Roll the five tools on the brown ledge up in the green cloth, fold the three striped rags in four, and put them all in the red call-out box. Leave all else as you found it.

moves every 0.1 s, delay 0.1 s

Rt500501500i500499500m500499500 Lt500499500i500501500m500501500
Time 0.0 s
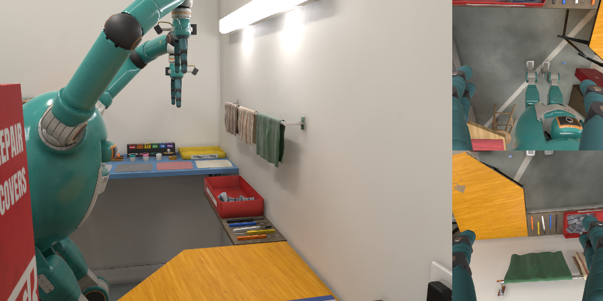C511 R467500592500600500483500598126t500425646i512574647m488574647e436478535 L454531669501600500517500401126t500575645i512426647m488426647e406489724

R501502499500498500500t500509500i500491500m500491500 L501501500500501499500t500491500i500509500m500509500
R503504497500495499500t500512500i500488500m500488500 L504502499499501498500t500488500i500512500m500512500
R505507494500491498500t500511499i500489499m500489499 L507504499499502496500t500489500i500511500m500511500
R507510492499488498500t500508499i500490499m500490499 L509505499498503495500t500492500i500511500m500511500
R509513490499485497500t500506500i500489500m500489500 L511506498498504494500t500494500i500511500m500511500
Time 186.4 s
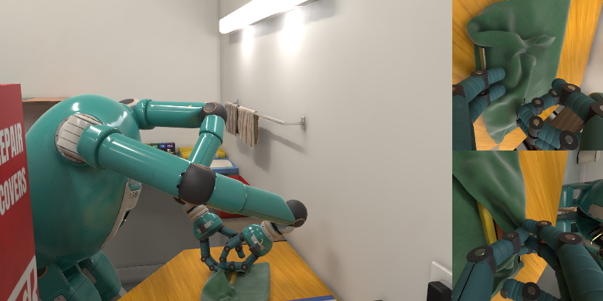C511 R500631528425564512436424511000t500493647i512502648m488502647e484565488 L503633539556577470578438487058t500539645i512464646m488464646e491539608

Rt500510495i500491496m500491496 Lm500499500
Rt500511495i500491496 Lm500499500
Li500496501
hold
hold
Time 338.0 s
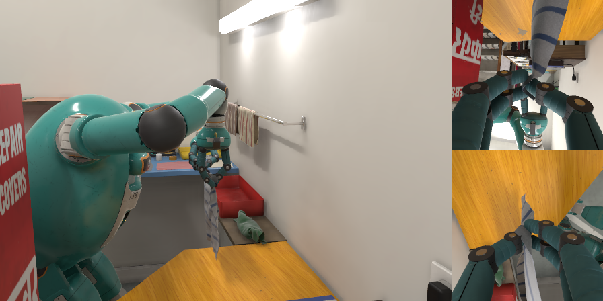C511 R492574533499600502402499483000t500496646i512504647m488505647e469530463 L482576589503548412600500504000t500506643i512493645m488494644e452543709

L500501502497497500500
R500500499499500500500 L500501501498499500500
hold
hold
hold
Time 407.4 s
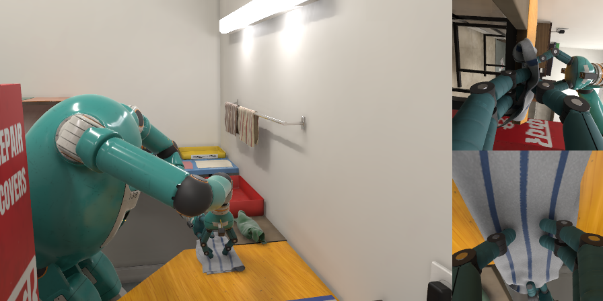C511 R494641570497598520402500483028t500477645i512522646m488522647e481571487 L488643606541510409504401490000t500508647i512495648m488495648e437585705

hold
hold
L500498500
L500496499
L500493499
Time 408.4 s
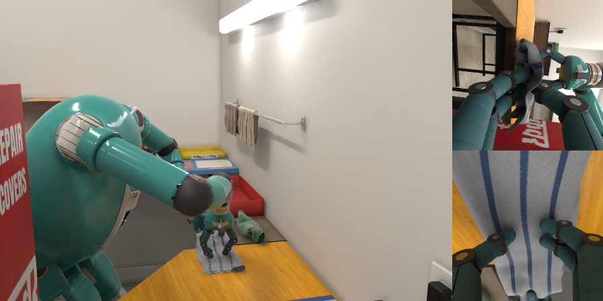C511 R494641570496598520402500483028t500477645i512522646m488522647e481571487 L488637604540511409505401490000t500507646i512495647m488495648e437582706

L501489494
L501490494
L501491494
L501492494
L501494495
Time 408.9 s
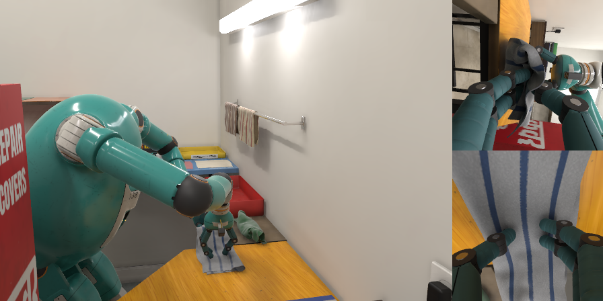C511 R494641570496598520402500483028t500477645i512522646m488522647e481571487 L489632601541511409505401490000t500507646i512495647m488495648e437581707

L501497496
hold
L500499499
hold
hold
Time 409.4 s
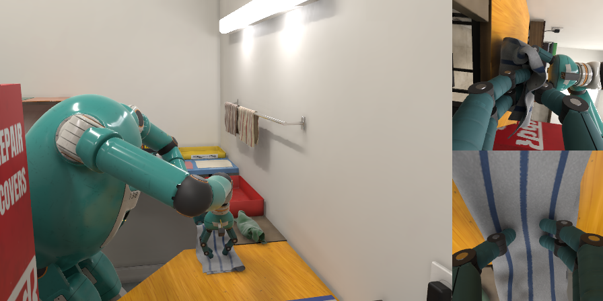C511 R494641570496598520402500483028t500477645i512522646m488522647e481571487 L489630600540511409505401490000t500507646i512495647m488495648e437581707

R500496500
R500492499
R501487499 L500500501
R501485498501500500500 L500499502501500500500
R501485496 L500499503502500500500
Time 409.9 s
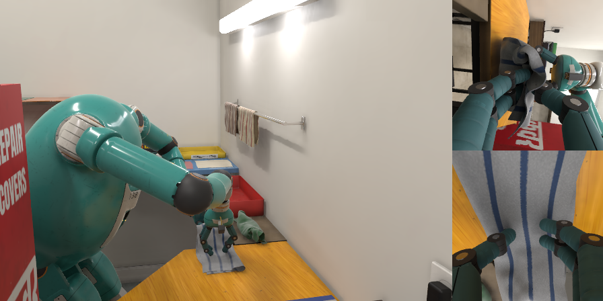C511 R494638570497598520402500483028t500477645i512522646m488522647e482570486 L489630600540511409505401490000t500507646i512495647m488495648e437581707

R500486494501500500500 L500500503502500500500
R500487491502500500500 L499500504503500501500
R501488487502500499500 L499500506503500501500
R501489483502500499500 L499500508503500500500
R501490481502500499500 L498499508503500500500
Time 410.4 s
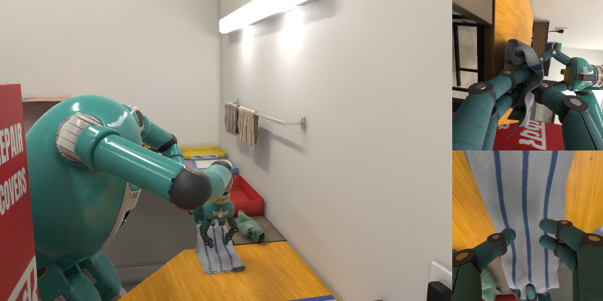C511 R495631567497597523401501483028t500477645i512522646m488522647e480565480 L489630602540515410505401486000t500507646i512495647m488495648e437578709

R502490479502501499500 L498499509503500501500
R502491478 L498500511503500501500
R501493478502500500500 L498500511503500501500
R502494478502500499500 L498500511
R502495478502500499500 L498500511502500500500
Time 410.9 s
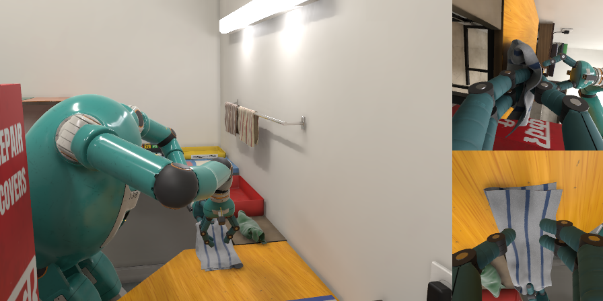C511 R496625555499596527401504483028t500477645i512522646m488522647e473561469 L488630607540521411506402480000t500507646i512495647m488495648e436572711

R502495479502500500500 L499500512503500500500
R502496480503501500500 L498499512504500501500
R502497480503501499500e484490483 L498499512504500501500
R502497480503500499500e484488484 L498500513503500500500
R502497480503500500500 L497500514503501500500
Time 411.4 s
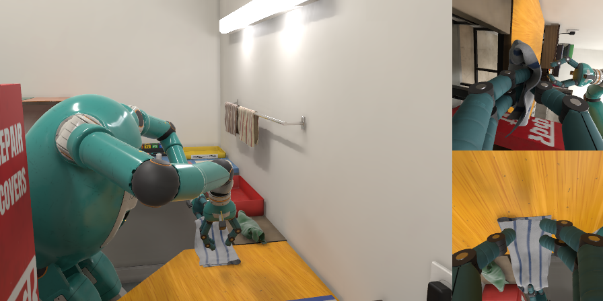C511 R497622543501595531401506485028t500477645i512522646m488522647e465556458 L487630614540527412508404474000t500506646i512495647m488495648e434565714

R503497480503500500500 L497500516504500501500
R503498480503500500500 L497500515504500501500
R502499481503501500500 L497499514503500501500
R502499483503501500500 L498499513502500500500
R502500487 L498500511502500500500
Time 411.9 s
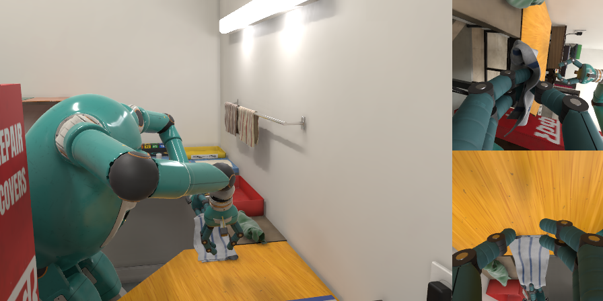C511 R498621532501593536401507485028t500477645i512522646m488522647e456551451 L485630622540533414509406468000t500506646i512495647m488495648e433557716

R502500490501500499500 L499500508
L500500504
L500500502501500500500
L500500500
R500500500
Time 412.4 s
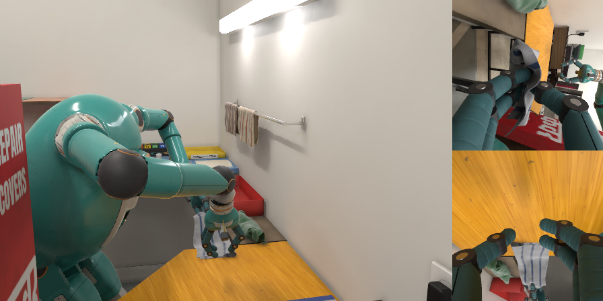C511 R498621528502592538401508486028t500477645i512522646m488522647e452550449 L484630626540534415509406466000t500506646i512495647m488495648e432554716

hold
hold
L501497497
L502493494501500500500
L503488490503500501500
L504485486503500501500
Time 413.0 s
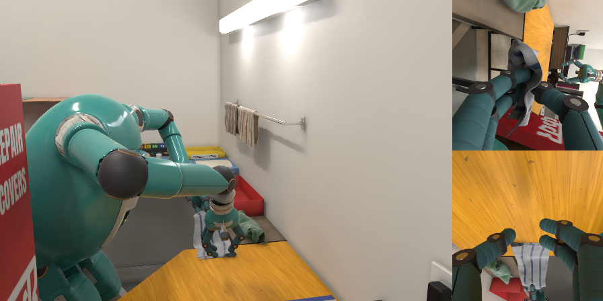C511 R498621528502592538401508486028t500477645i512522646m488522647e452550449 L485628624540536415509407465000t500506646i512495647m488495648e433554716

L505483484503500501500
L505483484504500501500
L504484484504501501500
L503487484504501501500
L504490485505500500500
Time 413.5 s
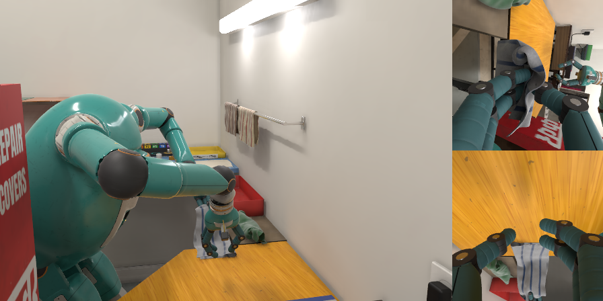C511 R498621528502592538401508486028t500477645i512522646m488522647e452550449 L487620616539542418510410458000t500506646i512495647m488495648e433552716

L503493486505500501500
L502495487506500501500
L503496487507500501500
L503497487508500502500
L503497488508500502500
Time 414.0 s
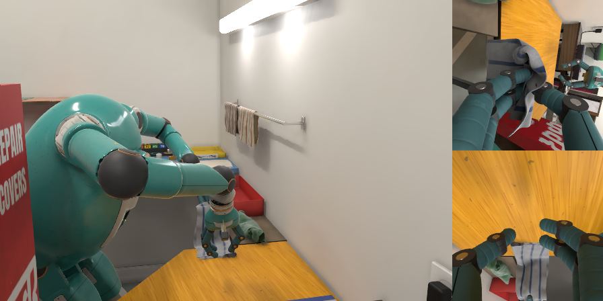C511 R498621528502592538401508486028t500477645i512522646m488522647e452550449 L489616608538552423512415449000t500506646i512495647m488495648e431564715

L503497488508500501500
L503497489508500501500
L502497489508500501500
L502498489508500502500
L502498489507501502500e523508488
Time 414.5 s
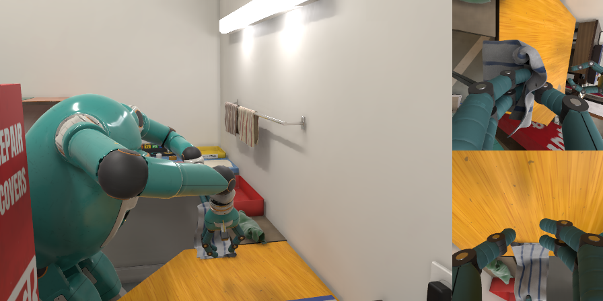C511 R498621528502592538401508486028t500477645i512522646m488522647e452550449 L490615603537562431514423438000t500506646i512495647m488495648e438573710

L502498489507501501500e523507487
L502498490508500501500
L502498490508500502500
L501500491508500502500
L501499491508500501500
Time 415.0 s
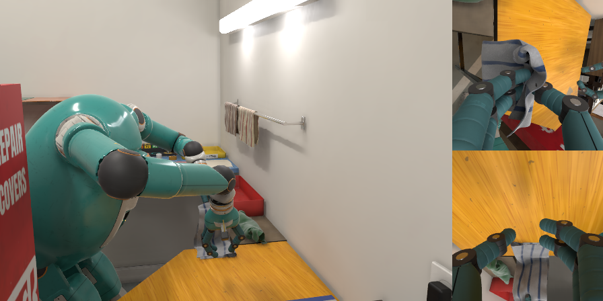C511 R498621528502592538401508486028t500477645i512522646m488522647e452550449 L491614597534574442516434426000t500506646i512495647m488495648e450578703

L501499492508501501500
L502500492508500502500
L502501492508500502500
L501501492508500501500
L500502493508500501500
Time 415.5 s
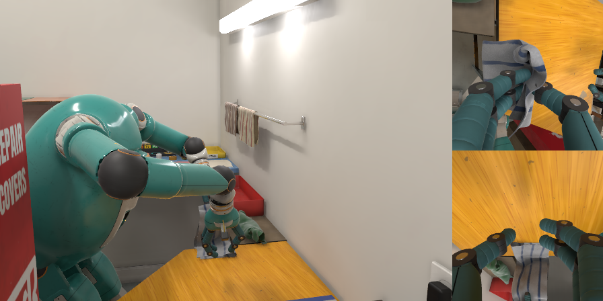C511 R498621528502592538401508486028t500477645i512522646m488522647e452550449 L492614593532582453517446418000t500506646i512496647m488495648e462580693

L500502493507500501500
L500501496505500501500
hold
L500500500
hold
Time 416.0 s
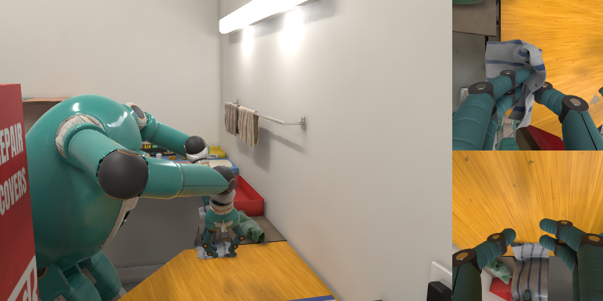C511 R498621528502592538401508486028t500477645i512522646m488522647e453550449 L492615591531587462518455412000t500506646i512496646m488495648e468581685

hold
L501501497503501501500
L501503494506501501500
L500504493508500501500
L500504493508500501500
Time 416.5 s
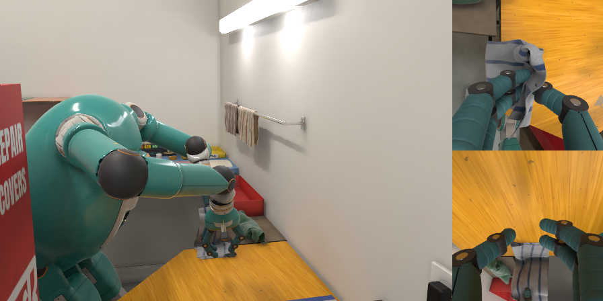C511 R498621528502592538401508486028t500477645i512522646m488522647e452550449 L493616589530589467518460410000t500506646i512496646m488495648e471581682

L501504493508500502500
L500504494508500502500
L500504494508500501500
L500505494508500501500
L501505494508500501500
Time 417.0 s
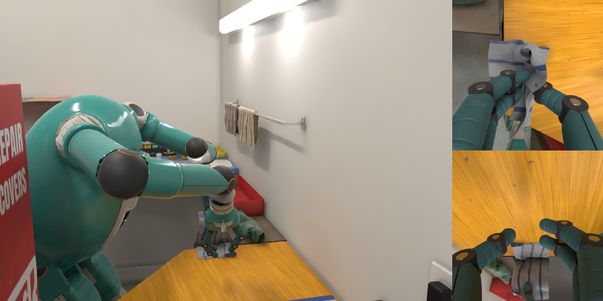C511 R498621528502592538401508486028t500477645i512522646m488522647e452550449 L493619586528594481519475405000t500506646i512496646m488495648e478581671

L501506494508500501500
L500505494508500501500e510494482
L500505495508500502500i500514493e511491483
L501505495507500501500e511490483
L500506495507500501500e510491482
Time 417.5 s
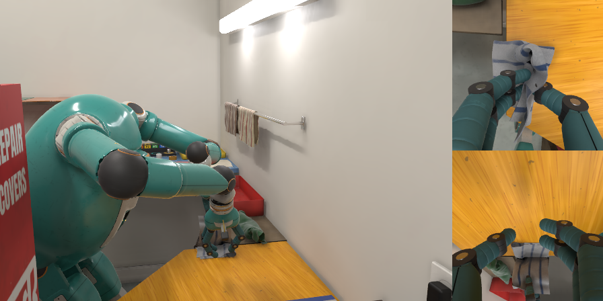C511 R498621528502592538401508486028t500477645i512522646m488522647e452550449 L493622583525597495520490403000t500506646i512496646m488495648e484579660

L500505495508500501500e509490481
L500505494508500502500e508490481
L500506495508500502500e507491481
L500507496508500501500e507492482
L500507495507500501500e506492482
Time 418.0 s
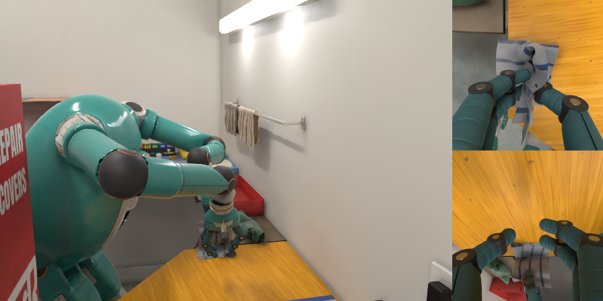C511 R498621528502592538401508486028t500477645i512522646m488522647e452550449 L493625581523597509520505402000t500506646i512496646m488495648e489574650

L501507495507500501500e505492481
L500507496508500501500e504492481
L500508496508500502500e504493481
L500508496507500502500e503493481
L500508496507501501500e502494480
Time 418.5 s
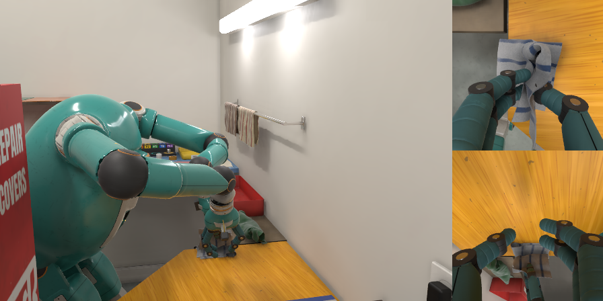C511 R498621528502592538401508486028t500477645i512522646m488522647e452550449 L493629579520595523520519404000t500506646i512496646m488495648e491569640

L500508496508501501500e501494480
L500509496508500501500t500478488e500495480
L500508496507500501500e500495481
L500507497506500501500e500495484
L500505498505500501500e500495487
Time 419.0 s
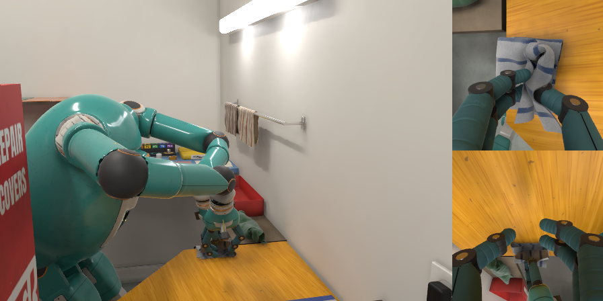C511 R498621528502592538401508486028t500477645i512522646m488522647e452550449 L493634577518591536519533407000t500506646i512496646m488495648e492566629

L500504499e500495490
L500503499501500500500
hold
hold
hold
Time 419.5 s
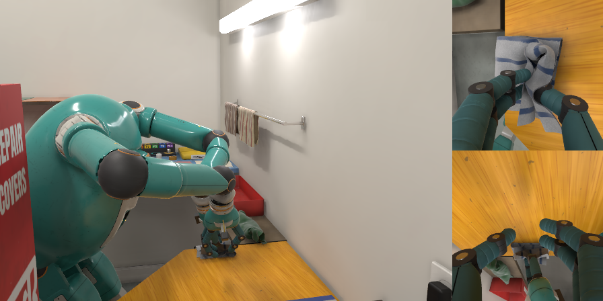C511 R498621528502592538401508486028t500477645i512522646m488522647e452550449 L493635576518590540519536409000t500506646i512496646m488495648e492565625

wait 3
L500502502
L500504504501500500500e501497500
L500504504e502495499
L500504503e501496500
L500504504e501497501
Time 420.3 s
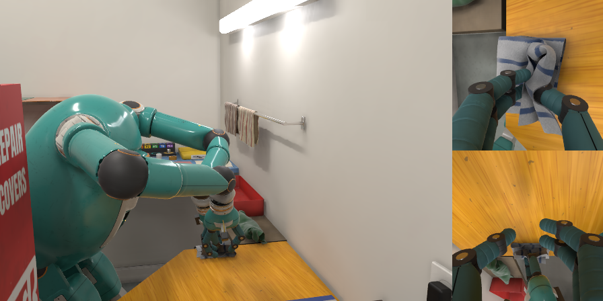C511 R498621528502592538401508486028t500477645i512522646m488522647e452550449 L493637578518590540519537409000t500506646i512496646m488495648e492564625

L500504504e501497501
Le501498500
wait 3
Lt500480489i500513493m500517491
Lt500491494i500504497m500507495
Lt500506499i500491500m500493498
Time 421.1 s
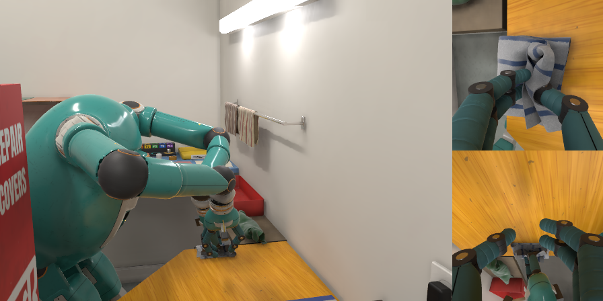C511 R498621528502592538401508486028t500477645i512522646m488522647e452550449 L493638579518590540518537409000t500506646i512496646m488495648e493562625

Lt500514500i500486501m500487499
Lt500515501i500485501m500486500
Li500491500m500491500
Lt500504500i500497500
hold
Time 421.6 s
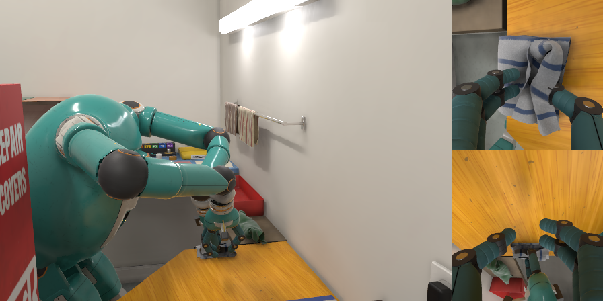C511 R498621528502592538401508486028t500477645i512522646m488522647e452550449 L493638579518590540519537409022t500520646i512481647m488482647e493562625

hold
Lt500499500
hold
hold
hold
L500500498
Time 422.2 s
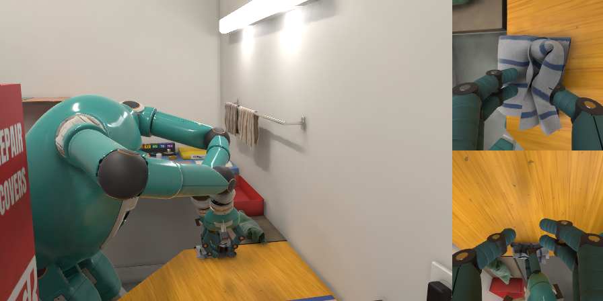C511 R498621528502592538401508486028t500477645i512522646m488522647e452550449 L493638579518590540518537409022t500520646i512481647m488481646e493562625

L501500496499499500500
L502500494498499500500
L501500492498500500500
L501499490497500500500
L502499490497500500500
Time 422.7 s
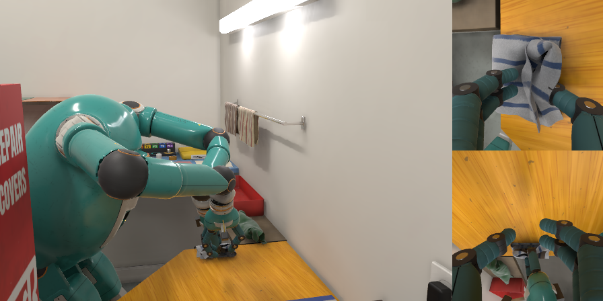C511 R498621528502592538401508486028t500477645i512522646m488522647e452550449 L493638576517591538519535408022t500520646i512481647m488481646e492562624

L503499490497500499500
L502498490497500499500
L502497489496500499500
L502495489496500499500
L502494490496500500500
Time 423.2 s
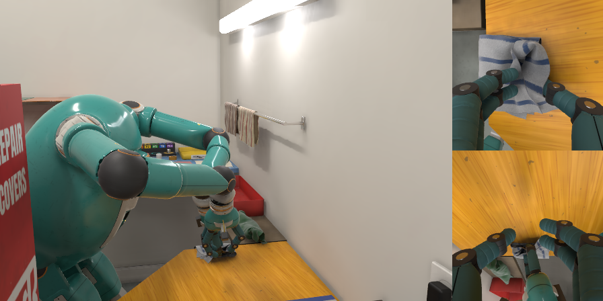C511 R498621528502592538401508486028t500477645i512522646m488522647e452550449 L495637570519593532520528406022t500520646i512481647m488481646e492562622

L501494493496500500500
L501493496496500499500
L501493499496500499500
L500493500497500499500
L500493501497500499500
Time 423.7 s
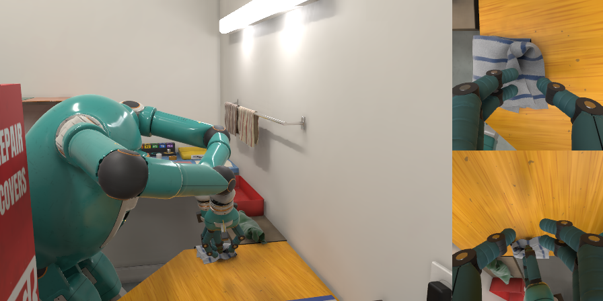C511 R498621528502592538401508486028t500477645i512522646m488522647e452550449 L495633567520595525520521404022t500520646i512481647m488481646e493560623

L500493500496500500500
L500493500496500500500
L500493501496500499500
L499493501496500499500
L500493501497500500500
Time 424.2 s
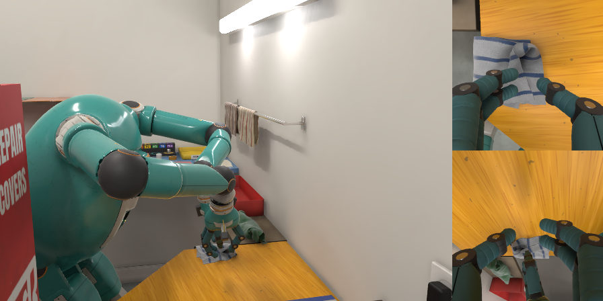C511 R498621528502592538401508486028t500477645i512522646m488522647e452550449 L495629567521596518520514403022t500520646i512481647m488481646e494558628

L500492500497500500500
L500492500497500499500
L499493500497500499500
L500495500497500500500
L500497500
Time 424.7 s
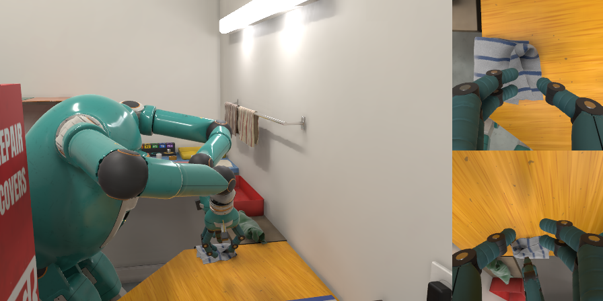C511 R498621528502592538401508486028t500477645i512522646m488522647e452550449 L495625567522597513520508402022t500520646i512481647m488481646e494557632

L500498500
L500499500
hold
hold
L500500501499500500500t500509500i500492500m500492500
L500500502498500500500i500491500m500491500
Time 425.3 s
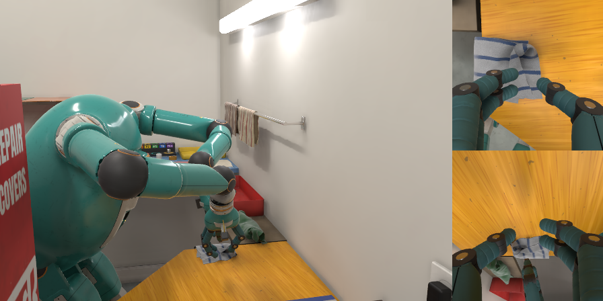C511 R498621528502592538401508486028t500477645i512522646m488522647e452550449 L495624567522597512520507402023t500520646i512481647m488480646e495556633

L500500503496500501500
L500500503495500501500
L500500503495501501500
L500500503494501501500
L501501504494501502500
